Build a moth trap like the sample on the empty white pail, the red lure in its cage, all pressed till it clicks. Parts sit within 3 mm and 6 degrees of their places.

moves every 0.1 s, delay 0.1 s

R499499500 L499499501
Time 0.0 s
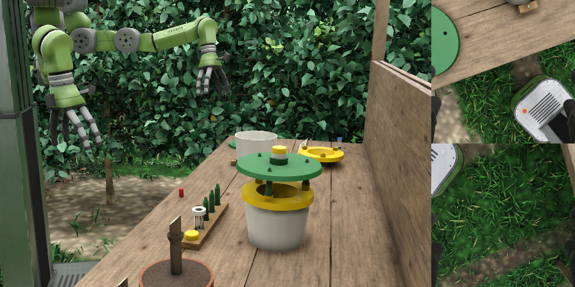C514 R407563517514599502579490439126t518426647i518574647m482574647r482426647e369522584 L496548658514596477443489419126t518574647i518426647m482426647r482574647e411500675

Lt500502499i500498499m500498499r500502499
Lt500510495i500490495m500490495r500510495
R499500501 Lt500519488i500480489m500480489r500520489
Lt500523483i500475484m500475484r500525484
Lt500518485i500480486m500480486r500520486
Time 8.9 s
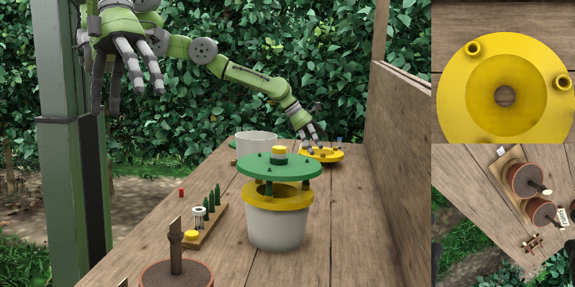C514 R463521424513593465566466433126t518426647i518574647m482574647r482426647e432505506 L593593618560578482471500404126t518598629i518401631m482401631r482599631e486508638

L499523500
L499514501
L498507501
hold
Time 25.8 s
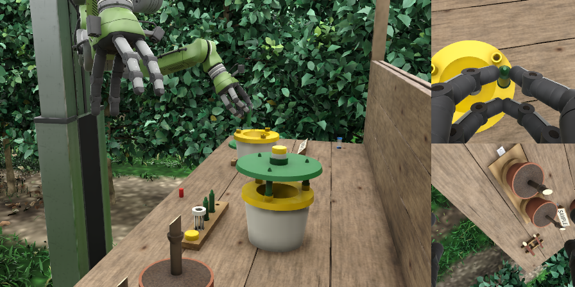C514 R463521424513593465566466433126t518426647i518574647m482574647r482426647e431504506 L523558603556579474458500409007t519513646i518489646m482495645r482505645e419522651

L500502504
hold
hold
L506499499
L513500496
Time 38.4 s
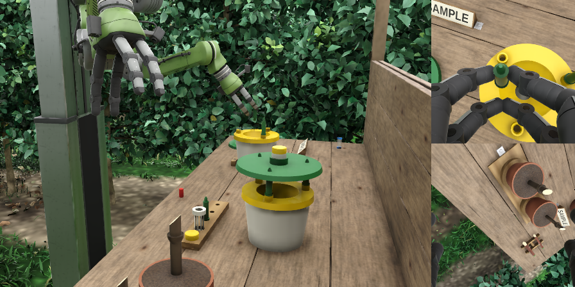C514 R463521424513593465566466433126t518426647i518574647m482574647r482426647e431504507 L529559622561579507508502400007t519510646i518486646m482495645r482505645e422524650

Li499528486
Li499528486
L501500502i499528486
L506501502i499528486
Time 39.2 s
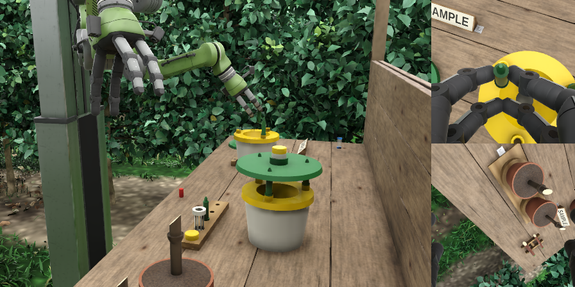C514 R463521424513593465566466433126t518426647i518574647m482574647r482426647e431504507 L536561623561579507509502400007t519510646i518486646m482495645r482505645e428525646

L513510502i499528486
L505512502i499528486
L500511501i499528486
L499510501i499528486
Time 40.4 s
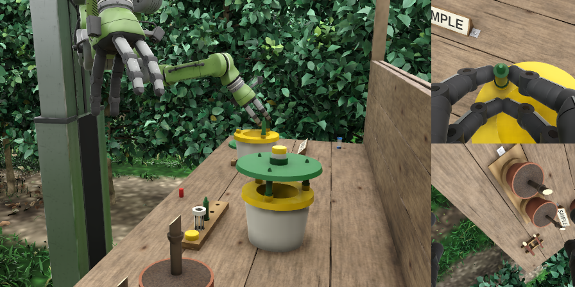C514 R463521424513593465566466433126t518426647i518574647m482574647r482426647e431504507 L541569623562578507509501400007t519509646i518486646m482495645r482504645e430527646

L500504502t499461470i499552454m500548453r500453452
L499508502i499552454
L498512502t500463471i499553454r500453453
L498515502
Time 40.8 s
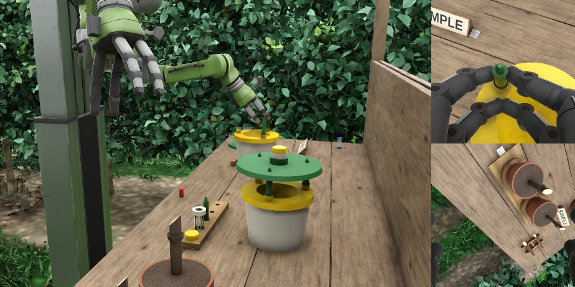C514 R462521424513593465566466433126t518426647i518574647m482574647r482426647e431504507 L541569623563578506509501400006t519508645i518486645m482495645r482504645e430527646

L498518502
L498521502
L498521502
hold
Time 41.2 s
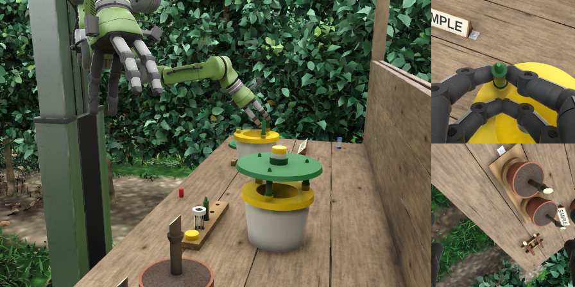C514 R462521424514593465566465433126t518426647i518574647m482574647r482426647e431504507 L541570623565576507509501400006t520507644i518485645m482495645r482504645e429528646

hold
hold
L498514503
L499510503
L499505502
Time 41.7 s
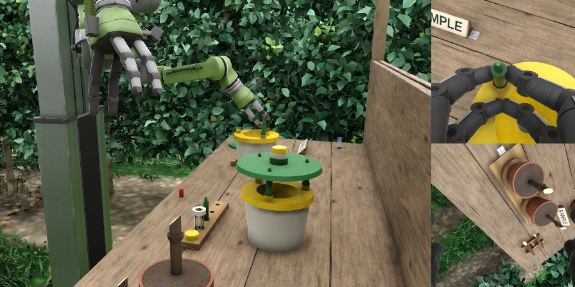C514 R462521424513593465566465433126t518426647i518574647m482574647r482426647e431504507 L541570623564576507509501400006t520507644i518485646m482495645r482504645e429528646

L499501501t499471481i500545470m500540468r500460468
Lt500489495i500518493m500516492r500484492
Lt501500500i500500501m500500501r500500501
L499502502t500501500i500499500m500499500r500501500
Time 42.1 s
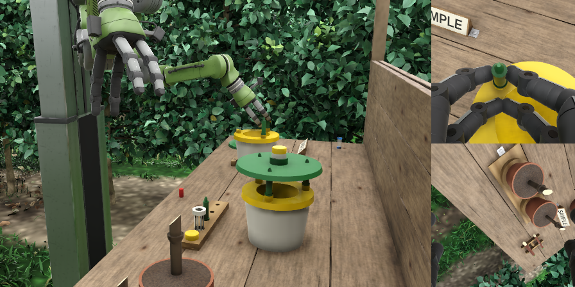C514 R463521424513593465566466433126t518426647i518574647m482574647r482426647e431504507 L541570623562578507509501400007t520508645i518484646m482495645r482505645e430527646

Lt500501499i500499500m500499499r500501499
Lt500502499i500499499m500499499r500501499
Lt500505500i500495500m500494500r500506500
Lt499510501i500493500m500489501r500511501
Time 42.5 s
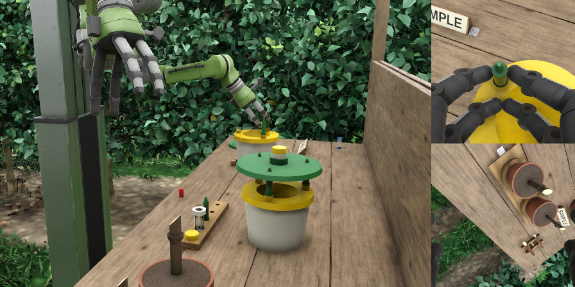C514 R463521424513593465566466433126t518426647i518574647m482574647r482426647e431504507 L541570623562578507509501400014t520512644i518482646m482492645r482508646e430527646

Lt498510502i500494500r500511501
Lt499505501i500498500m500492500
L499498500t499501501i500502500m500496500r500505500
L500492500i500504500
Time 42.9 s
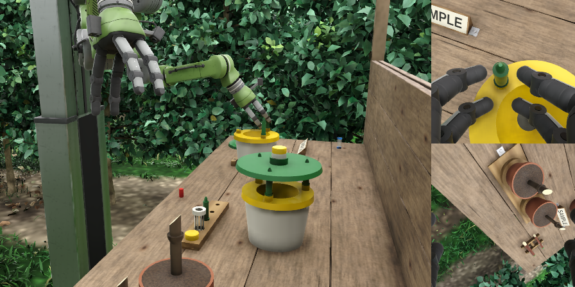C514 R463521424513593465566466433126t518426647i518574647m482574647r482426647e431504507 L541570623562578507509501400028t519520646i518476646m482482646r482518646e430527646

L500485501t500504500i500499500m500495500r500505500
L498478500500501500500t500504500r500505500
L497471496500502500500
L493469485500506500500
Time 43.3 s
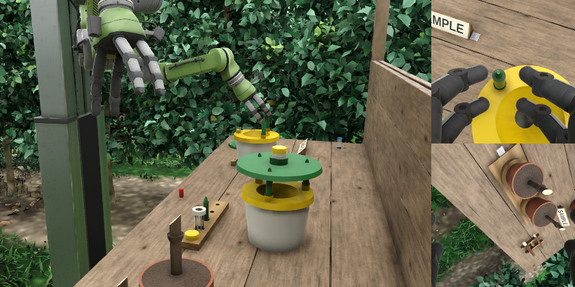C514 R463521424513593465566466433126t518426647i518574647m482574647r482426647e431504507 L541563622562578506508501400030t518523646i518477646m482477646r482523646e431526645

L488470474499510500500
L483477461499514501500
L479486452500517501500
L478495448500518500500
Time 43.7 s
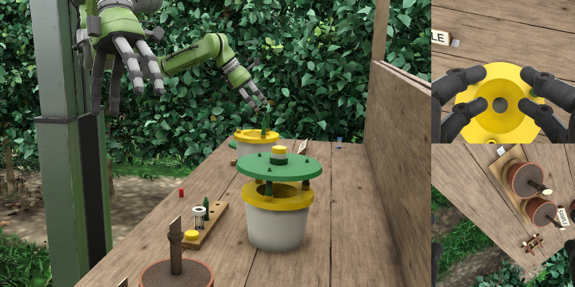C514 R463521424513593465566466433126t518426647i518574647m482574647r482426647e431504507 L535552608562579496492501400032t518524646i518476646m482476646r482524646e431523646

L478503447499519500500
L478510446499519501500
L477514445499519501500
L477516444499519500500
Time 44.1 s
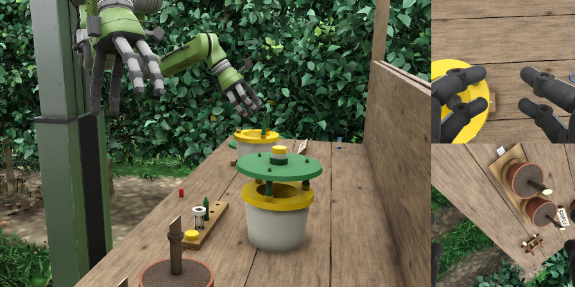C514 R463521424513593465566466433126t518426647i518574647m482574647r482426647e431504507 L526554584558579479465501406032t518524646i518476646m482476646r482524646e432523645

Re500499500 L477516444499519500500e510509489
Re500504499 L477518444499518500500e506506493
L477518444499518500500
L477517444499517500500
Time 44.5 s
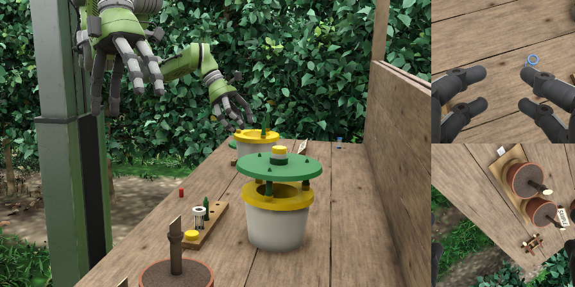C514 R463521424513593465566466433126t518426647i518574647m482574647r482426647e431504507 L517561559551579465442501419032t518524646i518476646m482476646r482524646e436525641

L477517444499516500500
L477518444499516500500
L478518444498516500500
L478517444498515500500
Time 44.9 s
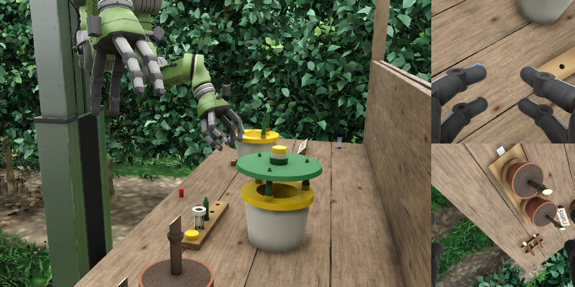C514 R463521424513593465566466433126t518426647i518574647m482574647r482426647e431504507 L507569534541579454424501435032t518524646i518476646m482476646r482524646e441526631

L477517444498514500500
L477517445498514500500
L478516447499513500500
L481514453499511500500
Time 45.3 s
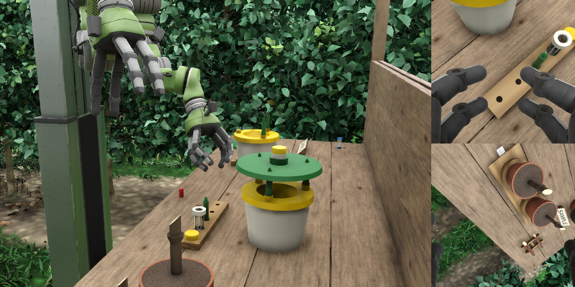C514 R463521424513593465566466433126t518426647i518574647m482574647r482426647e431504507 L497577507530578445411501454032t518524646i518476646m482476646r482524646e447524612

L485511462499508500500
L489508474499506500500
L493505484499504500500
L496502493
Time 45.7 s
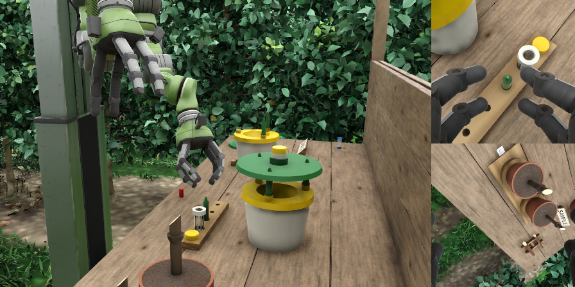C514 R463521424513593465566466433126t518426647i518574647m482574647r482426647e431504507 L492581494525578442408501462032t518524646i518476646m482476646r482524646e449522603

hold
hold
hold
L500508501e502494497
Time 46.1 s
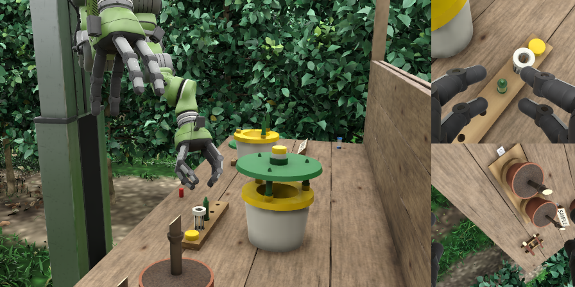C514 R463521424513593465566466433126t518426647i518574647m482574647r482426647e431504507 L492581493524577441407500462032t518524646i518476646m482476646r482524646e449521601

Re500497500 L500517501e502497495
L500527501
L500532501500501500500
L500526501
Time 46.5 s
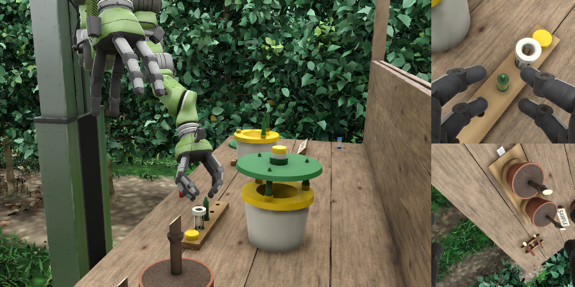C514 R463521424513593465566466433126t518426647i518574647m482574647r482426647e431504507 L492590493524578441407500462032t518524646i518476646m482476646r482524646e450521600

L500519502
L499510502
hold
hold
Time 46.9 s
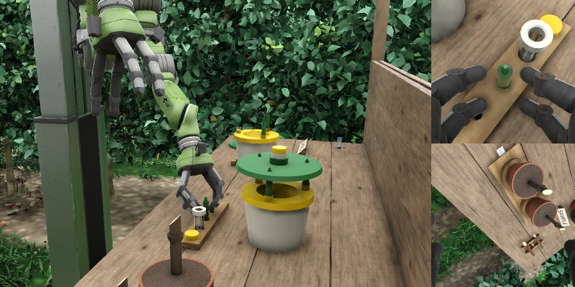C514 R463521424513593465566466433126t518426647i518574647m482574647r482426647e431504507 L492598493523577441407500463032t518524646i518476646m482476646r482524646e451522597

Lt500498500i500502500m500502500r500498500
Lt500496500i500505500m500504500r500495500
Lt500496500
Lt500496500i500505500m500504500r500496500
Lt500496500i500505500m500504500r500495500
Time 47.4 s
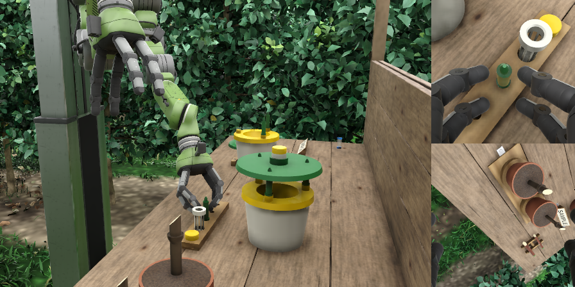C514 R463521424513593465566466433126t518426647i518574647m482574647r482426647e431504507 L492598493523577441407500463025t518520646i518479646m482479646r482521646e451522597

Lt500496500i500505500
Lt500496500i500505500m500504500r500495500
Lt500496500i500505500m500504500r500495500
Lt500496500i500505500r500495500
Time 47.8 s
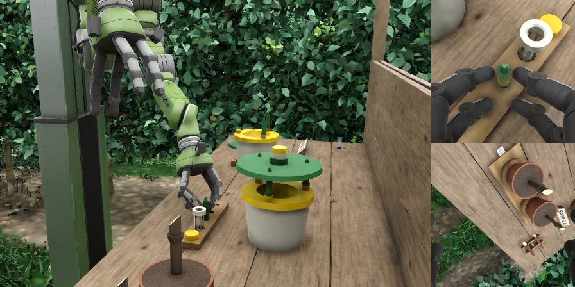C514 R463521424513593465566466433126t518426647i518574647m482574647r482426647e431504507 L492598493523577441407500463015t518516646i518485646m482483646r482516646e451522597

Lt500496500i500505500m500504500r500495500
Lt500501500i500500499m500504501r500495500
Li500500499r500495500
Lm500504500r500495500
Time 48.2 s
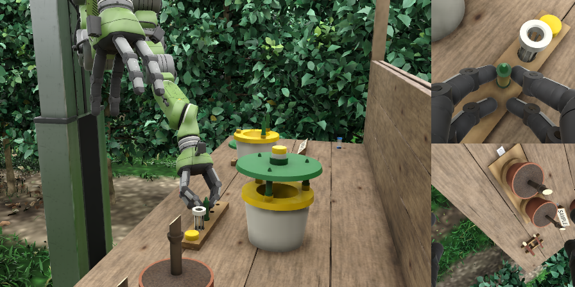C514 R463521424513593465566466433126t518426647i518574647m482574647r482426647e431504507 L492597493523577441407500463011t518514647i518487647m482487646r482511647e451522597

Lm500506500r500495500
Lm500506500
Lm500505500
Lt500495498i500506498m500506497r500493497
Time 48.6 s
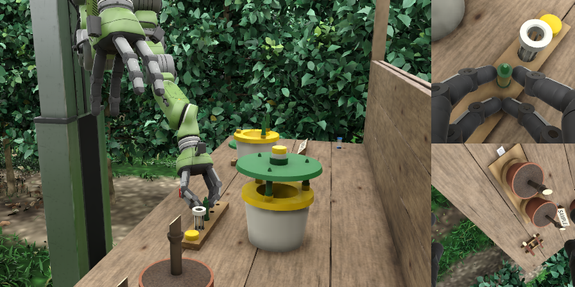C514 R463521424513593465566466433126t518426647i518574647m482574647r482426647e431504507 L492598493523577441407500463013t518515647i518486646m482492647r482506647e451522597

Lt500487495i500517493m500516491r500483491
Lt500481491i500526487m500525484r500473484
Lt500481491i500527486m500526484r500473483
hold
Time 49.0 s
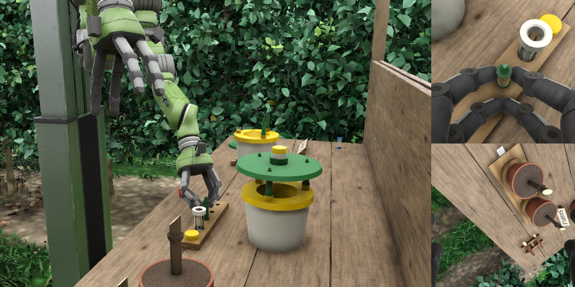C514 R463521424513593465566466433126t518426647i518574647m482574647r482426647e431504507 L492598493523577441407500463008t518512646i518488646m482494646r482504646e451522597

hold
L499491501r500474484
L499484502
L500479504
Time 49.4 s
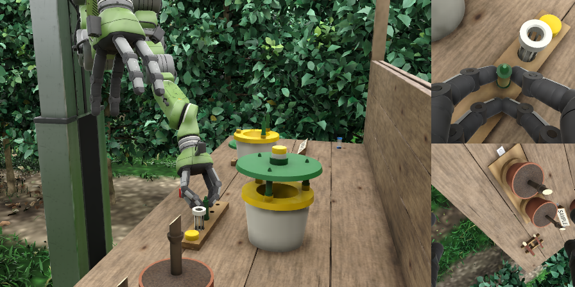C514 R463521424513593465566466433126t518426647i518574647m482574647r482426647e431504507 L492596493523577441407500463008t518512646i518488646m482494646r482504646e451522598

L500479509500499500500
L501481520499498500500
L502486533500497500500
L504487546500496500500
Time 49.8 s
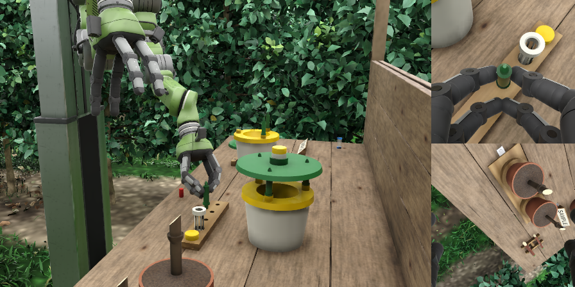C514 R463521424513593465566466433126t518426647i518574647m482574647r482426647e431504507 L492588497524577441408500462008t518512646i518488646m482494646r482504646e449523604

L505485556500495500500
L505485561500493500500
L506485562501492500500
L505485563501492500500
